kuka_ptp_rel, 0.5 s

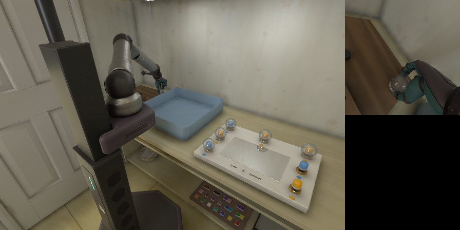R joints -50 72 -30 63 58 18 -28, 639 400 52, 0 0 -100, 89 45 -1, 47, tips 15 15 124, 24 78 126, 6 78 125, -10 40 61, -21 39 55. Torso joints 708. Base. Camera -302 -609 606, 63 60 -49, 66 -75 -5

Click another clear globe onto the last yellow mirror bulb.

PTP_REL {A1 -2.01, A2 -11.69, A3 -3.31, A4 10.79, A5 -0.35, A6 2.79, A7 -1.91}
GRIP(32.6)
SET_ring({ring_x -0.4, ring_y 1.2, ring_z -2.5})
SET_little({little_x -0.5, little_y 1.5, little_z -2.0})
